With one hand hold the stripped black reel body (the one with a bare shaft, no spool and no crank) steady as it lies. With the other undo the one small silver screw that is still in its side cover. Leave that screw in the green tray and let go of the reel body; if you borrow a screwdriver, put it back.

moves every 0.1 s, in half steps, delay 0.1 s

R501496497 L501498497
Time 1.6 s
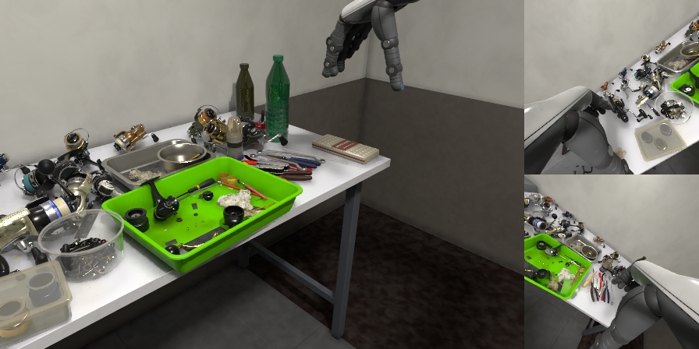C526 R549543461500600500433500574136t521485675i530648677m506649678r482650673l460647646e668517400 L390543356500600499567499426136t521515675i530352677m506351678r482350673l460353646e426564261

Li499500500m500502500
Li497500500m500527498r500515502l500503502
Li494500500m501562479r501559491l502531509
Li493500499m502575446r502583458l509576494
Lm502551441r503566425l510584453
Lm502520460r502528438l506550436
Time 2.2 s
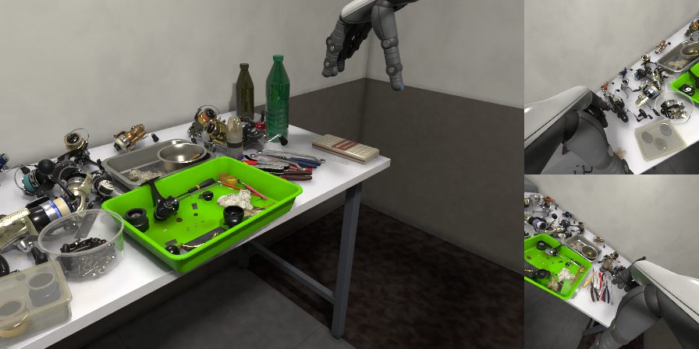C526 R549543462500600500433500574136t521485675i530648677m506649678r482650673l460647646e668517400 L390543356500600499568499426102t521516675i523355677m507429637r484430643l467417648e426564261

Lm501504486l501511454
R499498496 Lm501501491l500498481
Lr500500497
Ri499500500m500497500 L499498496l501500497
Ri497500500m500473498r500485502l500497502 Ll501499498
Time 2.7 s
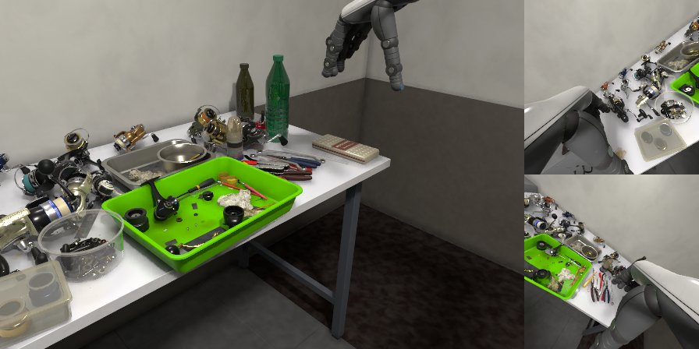C526 R549543461500600500433500574136t521485675i530648677m506649678r482650673l460647646e668517400 L390543356500600499567499426097t521516675i522357678m509438606r485443595l469445586e426564261

Ri494500500m501438479r501441491l502469509
Ri493500499m502425446r502417458l509424494
Rm503449441r503434425l510416453
Rm502480460r502473437l506450436
Rm501496486r501496470l501489454
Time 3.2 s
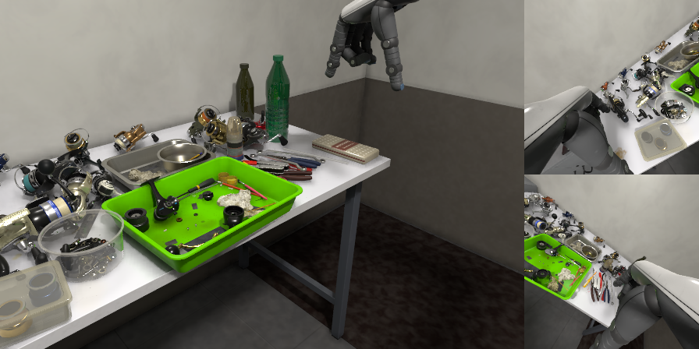C526 R549543461500600500433500574098t521484675i522644678m508564619r485557611l469556618e668517400 L390543356500600499567499426097t521516675i522357678m509438606r485443594l470444585e426564261

Rm500499491l500502481
Rr500500497
R501502497l501500497 L501504497
R501516497l501501498e492526503 L501516497e501518502
R501532497e492542503 L501534497e501534502
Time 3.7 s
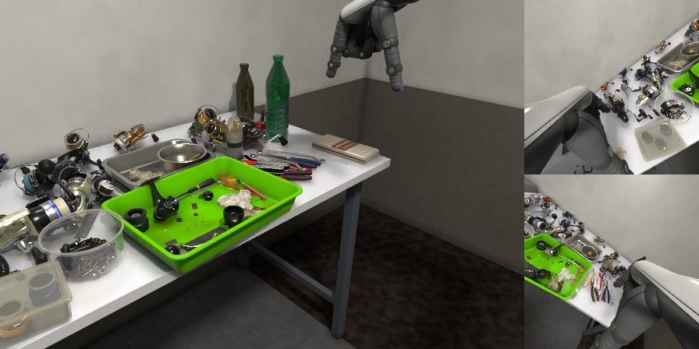C526 R549544461500600500433500574097t521484675i522643678m509562606r485557594l470555586e668518400 L390544356500600499567499426097t521516675i522357678m509438606r485443594l470444585e426565261

R501546497e494550502 L499548498e503546501
R501546497e494550502 L499546498e503544501
R501540497e494550502 L499540496e501542502
R501536497e492548503 L501536494e499540503
R502534496e491548504 L501536497e499538503
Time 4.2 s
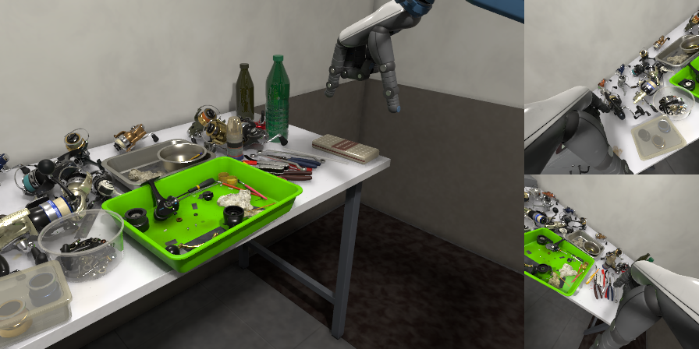C526 R549556462500600500433500574097t521484675i522643678m509562606r485557593l470556585e668529399 L389556356500600499567499426097t521516675i522357678m509438606r485443594l470444585e426577261

R501524497e489548505 L501526497e496532508
R501508497
hold
hold
hold
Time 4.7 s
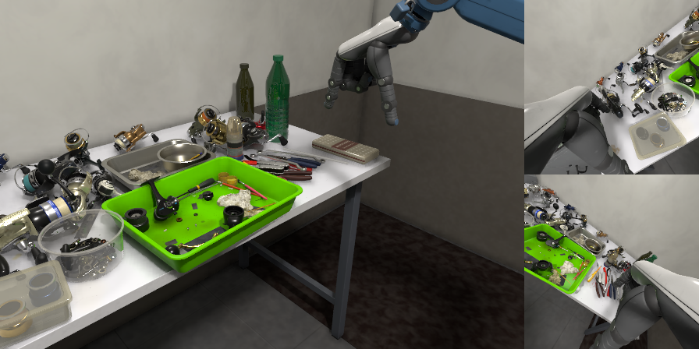C526 R549561462500600500433500574097t521484675i522643678m509562606r485557593l470556585e668534400 L390561356500600499567499426097t521516675i522357678m509438606r485443594l470444585e425581261

hold
R494498502501496502500t500502501i500499500 L504500507501504502500t500498501i500501500
R488496508504490502500t500505501i500496500 L513498515504510502500t500495501i500504500
R483496514505484504500t500509501i500494499 L520500525505518504500t500491501i500506499
R478496517506480505500t500511501i500495499 L524500532507522507500t500489501i500505499
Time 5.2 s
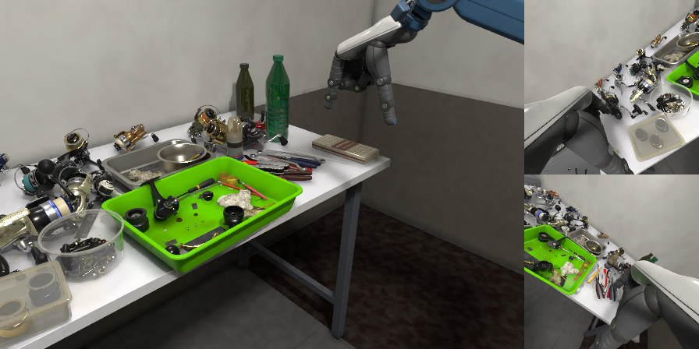C526 R548561463500600501430499572092t522486676i522637680m509562606r485557593l470556585e667535400 L391561358500600500565500424092t522514676i522363680m509438606r485443594l470444585e426581262

R476498519507478507500t500511501i500495498 L526500535507524507500t500489501i500505498
R476498519507478507500t500506499i500494499 L526500535507524507500t500494499i500506499
R476498519507480507500t500504499i500492500 L526500535509524506500t500496499i500508500
R475498517507480507500t500506499i500491500 L526502535509524506500t500494499i500509500
R476498519507480507500t500509500i500490500 L526504535509524506500t500491500i500510500
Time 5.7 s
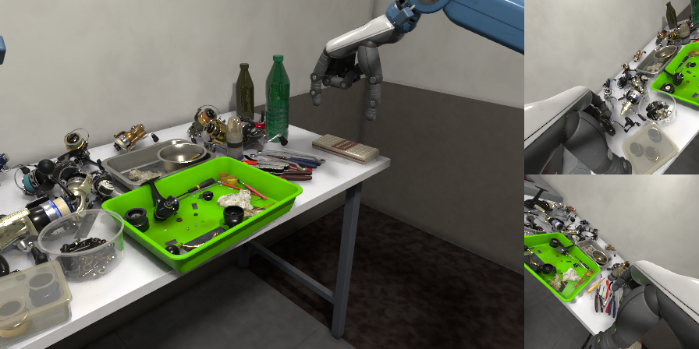C526 R540561469494600506417491555070t522502677i522625678m509562606r485557593l470556585e662540402 L398561370493600507544509411070t522498677i522375678m509438606r485443594l470444585e428583263

R476500519507478507500t500510500i500490500 L526504535509524506500t500490500i500510500
R476502519507478507500t500510500i500490500 L526504535509524506500t500490500i500510500
R476504519507480507500t500510500i500489500 L526504535509524506500t500490500i500511500
R476504519507480507500t500510500i500489500 L525504536509524506500t500490500i500511500
R476504519507478507500t500510500i500489500 L525506536509526506500t500490500i500511500
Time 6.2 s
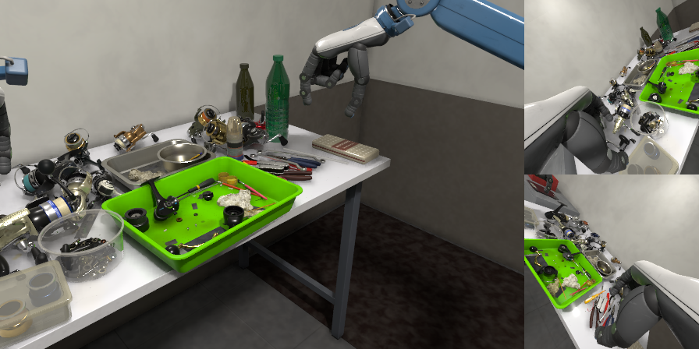C526 R534562475487599510409484538049t522516677i522610678m509562606r485557593l470556585e657544404 L404563379490598514525516404048t522484677i522390678m509438606r485443594l470444585e430584265

R476504519509478506500t499510500i499490500 L524506535509526506500t500490500i500510500
R476506519507480507500t499510500i499489500 L525506534509524506500t500490500i500510500
R477508516507480507500t500511500i500489500 L526506535509524506500t500489500i500511500
R477510516507480507500t501511500i501489500 L525508536509524506500t500489500i500505500
R477510516507480507500t500511500i501489500 L524508535509524506500t500489500i500505500
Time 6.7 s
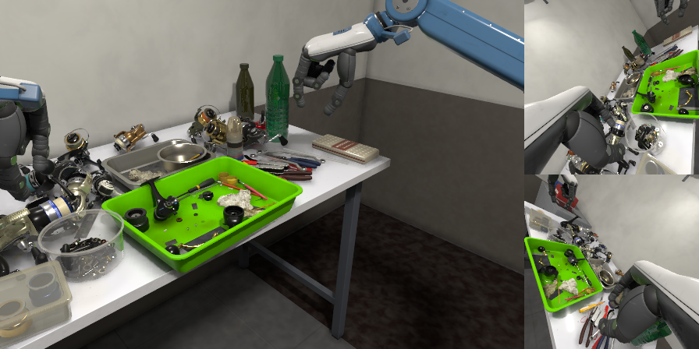C526 R526564481478597513404476515021t521534677i522591678m509561606r485557593l470556585e646551406 L412565392488596523498523403021t522466677i522409678m509438606r485443594l470444585e432584267

R477512516507478507500t500511500i500494500 L524510535509524506500t500499499i500504499
R478514515508478504500t500511500i500495500 L524510535509524506500t500492498i501512497m500500497r500499497l500500498
R478516515508480504500t500501499i500497499 L522510536509524506500t499498500i499500500m499500500r500499500l501500500
R478516515507480507500t501506498i502491497m500500498r500500499l500500498 L522510536509524506500t499498501r500500501e497490509
R480518513506478505500t500502500i500499500m500501500r500500501l501500500 L524510535509524506500t500501501i500497501m500500501l500500501e485482503
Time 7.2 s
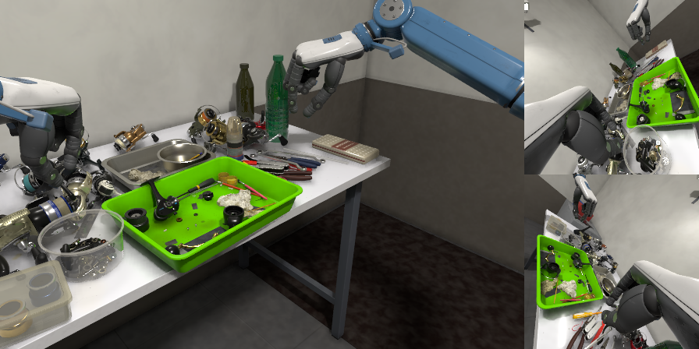C526 R520568486470594514405471493003t521547676i523580678m509561606r485557593l470556585e636556408 L418569402488594532475528407008t521457676i522415677m509438605r486443593l470444584e432583270

R481520511506478505500t500503501i500503501r500500501 L522512533509524506500t500498500i500498500e490484507
R480520509508480504500t499502501i499504501m500500501l500500501 L520514533509524506500
R482524510508480504500t500506498i500495498m500500499r500500499l500500499 L521514534509524506500
R484524508506480505500t500502500i499500500m500499500r501500500l500500499 L521514534509524506500e498484518
R483526507506480505500i500502501l501500500 L521516534509524506500e487474513
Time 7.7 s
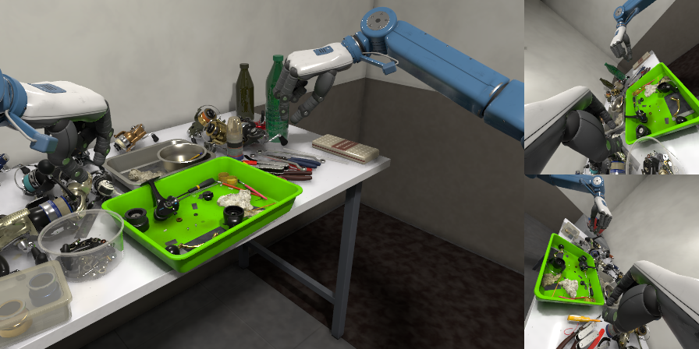C526 R514575490462592513410467472000t522554676i523577677m509562605r486557593l470556584e624558410 L424573413490591540453532418008t521455677i522413678m509438606r486443594l469444585e431579273

R485528506508478504500r500500501 L518516534508524504500e491474518
R485526503508478504500 L518516534508526504500e494474523
R488528503508480504500 L518518534509524506500e494472523
R489528502506480505500 L517518532509524506500e502476528
R488528501505480504500 L517520532509524506500
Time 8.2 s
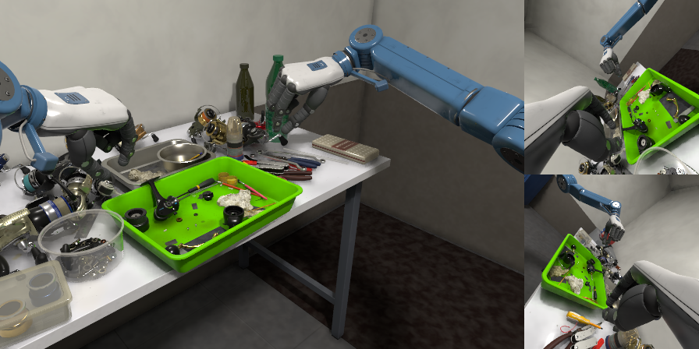C526 R510583492455589510420464452000t521552677i523580678m509561606r486557594l470556585e613558411 L429578424495588548434533433008t521455677i522413678m509438606r486443594l469444585e429572278

R488530501506484501500 L515522533507524507500
R487530499504490502500 L515524533506524505500
R491530497 L515522533505518504500
R492528496 L515522533505512504500
R492528496 L514524531502506503500
